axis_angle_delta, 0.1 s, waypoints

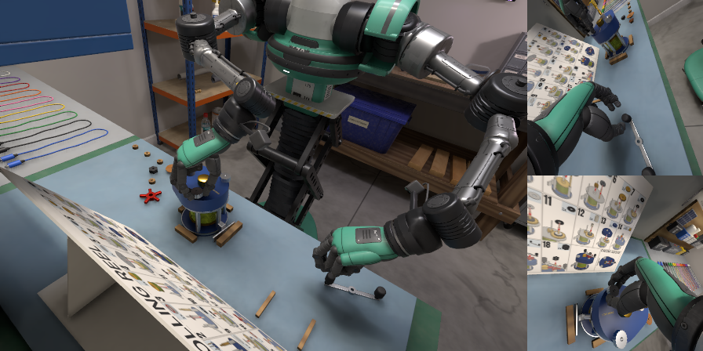R 563 48 150, 2 -2 -100, 80 -60 3, 16, tips 15 30 124, 23 60 125, 6 62 125, -10 42 57, -22 42 51. L 488 351 82, 0 -3 -100, -35 94 -3, 31, tips 15 -24 124, 24 -70 126, 6 -70 125, -10 -40 66, -22 -39 59. Base. Camera 857 358 525, -70 -38 -60, -56 82 12

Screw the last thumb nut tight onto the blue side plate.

right position: 0.0 -0.1 0.0; rotation: -0.06 -0.01 -1.00 4.3; gripper: 1.6; thumb: 0.0 0.0 0.0; index: 0.0 0.1 0.0; middle: 0.0 0.1 0.0; ring: 0.0 0.0 0.0; little: 0.0 0.0 0.0
left position: 0.0 0.0 0.0; gripper: 3.1; thumb: 0.0 0.0 0.0; index: 0.0 0.0 0.0; middle: 0.0 0.0 0.0; ring: 0.0 0.0 0.0; little: 0.0 0.0 0.0
base: 0.0 0.0 0.0
